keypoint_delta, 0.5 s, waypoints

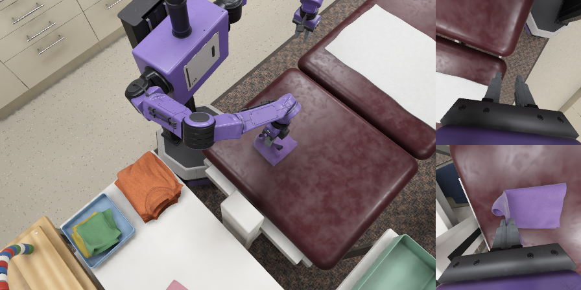R 157 1159 511, -19 97 -18, 71 26 66, 4. L 313 1082 959, 1 100 0, -80 1 60, 30. Base. Camera 2024, -3 92 40, 100 4 0

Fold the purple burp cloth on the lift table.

R555527550473483474477493478 L500500500 B500500500
